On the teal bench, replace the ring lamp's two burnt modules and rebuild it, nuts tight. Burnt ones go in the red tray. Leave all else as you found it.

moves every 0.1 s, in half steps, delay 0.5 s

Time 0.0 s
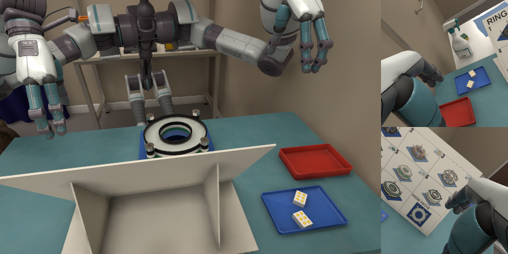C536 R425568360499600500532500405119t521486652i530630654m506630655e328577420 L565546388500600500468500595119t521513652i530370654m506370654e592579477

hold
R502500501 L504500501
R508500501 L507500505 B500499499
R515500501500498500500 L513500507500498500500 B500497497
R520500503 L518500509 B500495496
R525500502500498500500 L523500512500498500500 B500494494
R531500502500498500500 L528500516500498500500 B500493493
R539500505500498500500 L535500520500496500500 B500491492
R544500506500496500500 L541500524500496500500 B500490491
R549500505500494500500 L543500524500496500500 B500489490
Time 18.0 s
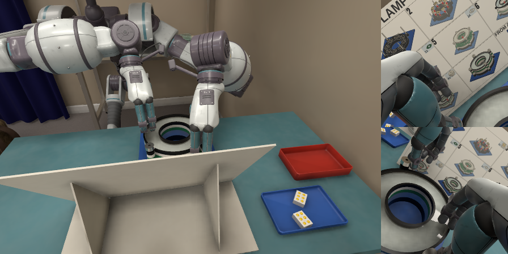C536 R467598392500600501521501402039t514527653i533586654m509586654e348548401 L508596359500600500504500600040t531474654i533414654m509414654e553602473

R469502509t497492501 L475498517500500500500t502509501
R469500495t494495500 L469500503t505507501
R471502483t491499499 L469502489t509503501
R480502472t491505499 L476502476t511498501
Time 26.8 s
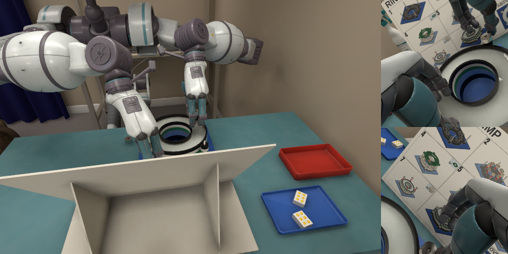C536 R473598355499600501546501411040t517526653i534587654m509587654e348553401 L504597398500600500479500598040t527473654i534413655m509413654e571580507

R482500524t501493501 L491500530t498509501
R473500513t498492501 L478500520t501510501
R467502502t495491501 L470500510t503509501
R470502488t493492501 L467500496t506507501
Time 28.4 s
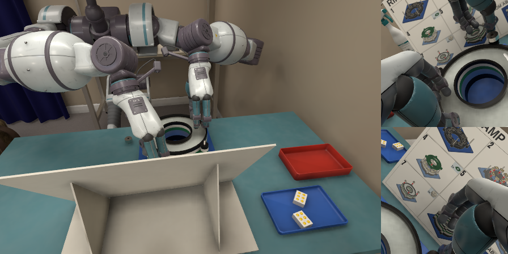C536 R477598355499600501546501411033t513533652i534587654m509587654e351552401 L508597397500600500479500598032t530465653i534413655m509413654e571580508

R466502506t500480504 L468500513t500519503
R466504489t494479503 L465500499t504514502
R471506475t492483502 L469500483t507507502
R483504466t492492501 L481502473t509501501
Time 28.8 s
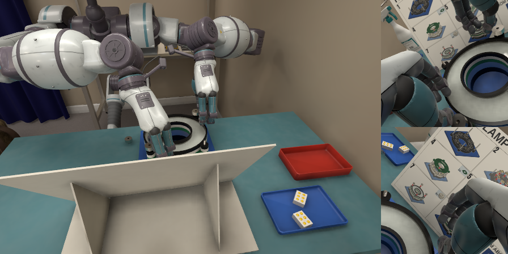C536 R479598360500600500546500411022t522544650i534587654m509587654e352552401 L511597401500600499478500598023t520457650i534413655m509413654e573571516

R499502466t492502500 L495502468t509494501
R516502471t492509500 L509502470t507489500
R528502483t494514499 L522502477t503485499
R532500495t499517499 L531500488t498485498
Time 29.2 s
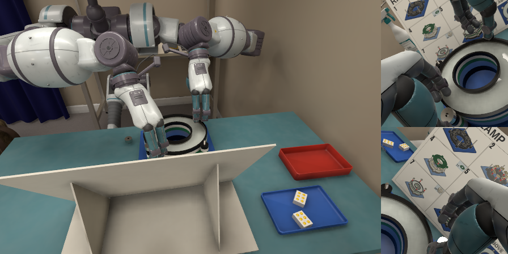C536 R474598361500600500546500411045t531522654i534587654m509587654e348552401 L506597404500600499479501598047t514480653i534413655m509413654e573572516

R533500509t506517499 L535500501t496488498
R527500524t509514499 L531500514t494492499
R518500534 L522500526t492499500
R503500537t509500501 L508502532t489506501
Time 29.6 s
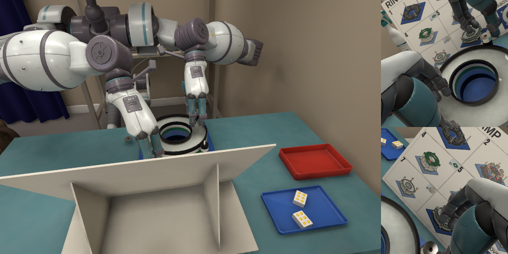C536 R474598355499600501546501411053t515514654i534587654m509587654e348552401 L504597398500600500479500598049t528482655i534413655m509413654e571581507

R488500530t509492502 L492502534t488512502
R473500519t507487503 L476502524t490518503
R468502508t503482504 L469500515t497520504
R475504500t497480504 L476500507t501516502
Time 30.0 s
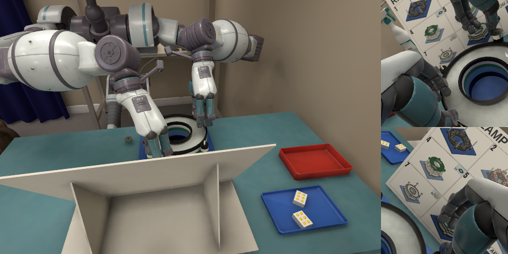C536 R479598357499600500547500412028t514539651i534587654m509587654e352552401 L510597398500600500478500598026t530459651i534413655m509413654e572577511

R484504496t494481503 L487500502
Rt493487501 Lt507503501
Rt492495500 Lt508500501
Rt492500500 Lt508497501
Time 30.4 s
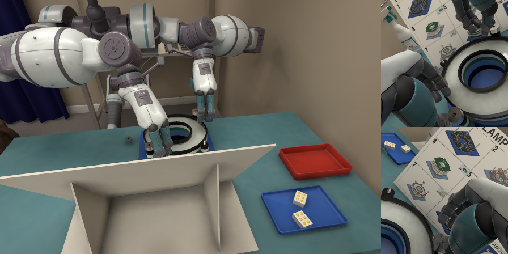C536 R477597362500600500546500411024t531542651i534587654m509587654e350551401 L509597404500600499479501598033t512466651i534413655m509413654e574569518

Rt491504500 Lt507494500
Rt493506499 Lt506492500
R501500499t495508499 Lt505490499
Rt497509499 Lt503489499
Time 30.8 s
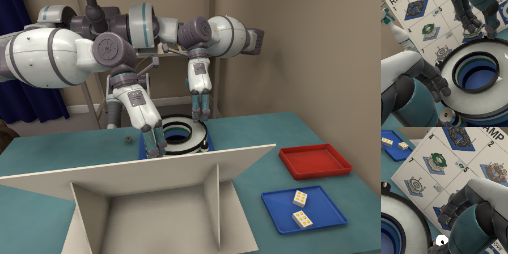C536 R474598362500600500546500411047t527520654i534587654m509587654e347552401 L506597404500600500479500598046t515480653i534413655m509413654e573571516

Rt498511499 Lt502489498
Rt500512498 Lt502488498
Rt500513498 Lt501487498
R497500489t501514498 L496500490t501486498
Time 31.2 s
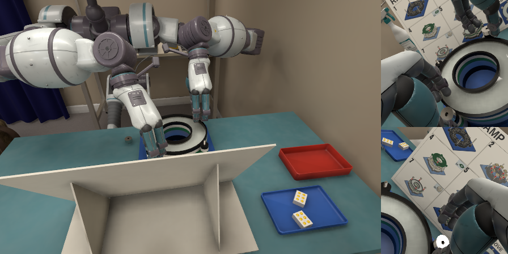C536 R474598362500600500546500411046t519520654i534587654m509587654e347552401 L507597404500600500479500598046t522479654i534413655m509413654e573571517

R490500479t501515498 L486500483t501486498e492536468
R490500468t502516498 L484500473t502484498e489546456
R498500462t502518497 L492502465t502483497
R514500466t505518497 L506504465t499483497
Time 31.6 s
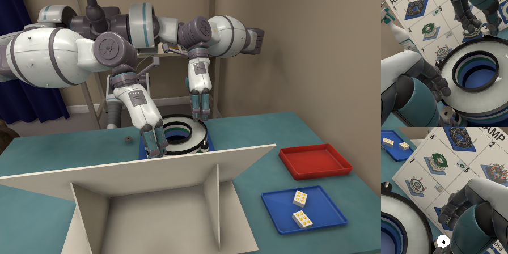C536 R475598362500600500546500411044t518522654i534587654m509587654e348552401 L506597405500600500479500598044t523477654i534413655m509413654e573571517

R528502480t506513498 L521504473
R532500495t505504499 L527502487t496498500
R528496508t501494501 L528496500t498508502
R520496517t500490502 L523496511t498510502
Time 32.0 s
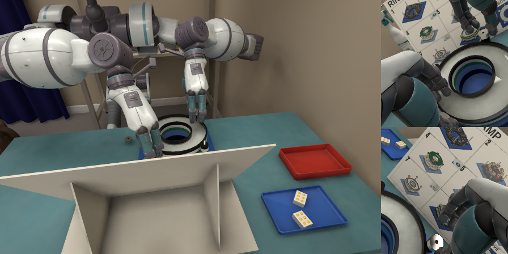C536 R472598359499600500546500411041t516525653i534587654m509587654e346552401 L503596402500600499479501598040t525473654i534413655m509413654e572576512

R510500524t499490502 L517500520t499511502
R502502527t499493501 L508502527t499512502
R491502530t499490502 L496502533t499514502
R476502524t498488502e473510499 L482502530t500517502
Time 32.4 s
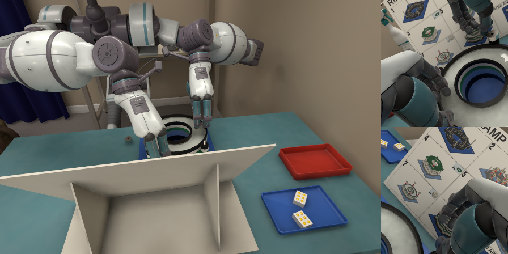C536 R477598355499600501546501411026t522541651i534587654m509587654e351552401 L507597397500600500479500598026t523460651i534413655m509413654e571580508

R466500512t496486502 L469500520t503516502
R465502493t494488501 L462500505t505511501
R469502478t491492501 L466502489t507504501
R480504469t491499500 L478504476t505499500
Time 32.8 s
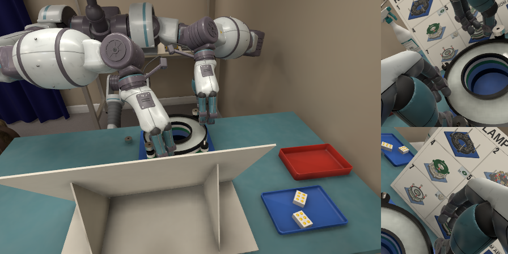C536 R480598358500600500546500411029t523538651i534587654m509587654e353551401 L511597399500600500479500598028t521461652i534413655m509413654e573572515

R497502466t493505499 L491504472t503495500
R511500472t497509499 L505500472t501492500
R522500480t501511499 L518500476t499490499
R528500491t504512500 L524500484t496488499
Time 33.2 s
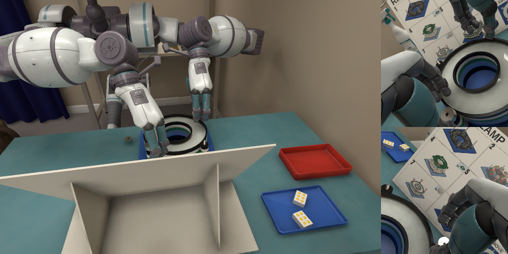C536 R475597362500600500546500411046t525521654i534587654m509587654e348552401 L506597404500600499479501598047t520481654i534413655m509413654e573571516

R533500506t508511500 L532502495t494490499
R529500519t509508500 L533502509t492492499
R522502529t509503500 L527502524t490497499
R508502535t509497501 L515502531t488504500
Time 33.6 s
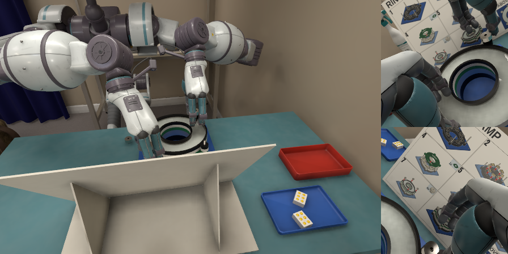C536 R473598356500600500546501411047t514519653i534587654m509587654e348553401 L504597399500600500479500598049t527482654i534413655m509413654e571581507

R492502534t508492502 L498502534t488510501
R476500522t505490502 L482502530t492514502
R468500508t501489502 L471500519t498514502
R469502495t497492501 L468502505t501512502
